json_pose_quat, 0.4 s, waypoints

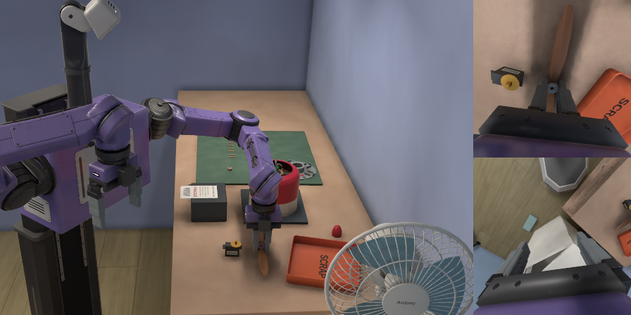R 375 -199 1137, 0 0 -100, 0 100 0, 94. L 462 247 832, -1 0 -100, 77 63 -1, 21. Base. Camera 1163 -920 1803, -50 74 -45, 82 58 3
{"right": {"position": [0.375, -0.199, 1.137], "rotation": [0.001, -0.001, 1.000, 0.000], "gripper": 0.094}, "left": {"position": [0.462, 0.247, 0.832], "rotation": [0.004, -0.427, -0.904, 0.003], "gripper": 0.021}, "base": [0.000, 0.000, 0.000]}

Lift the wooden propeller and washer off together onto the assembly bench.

{"left": {"position": [0.462, 0.248, 0.813], "rotation": [0.002, -0.428, -0.904, 0.002], "gripper": 0.017}}
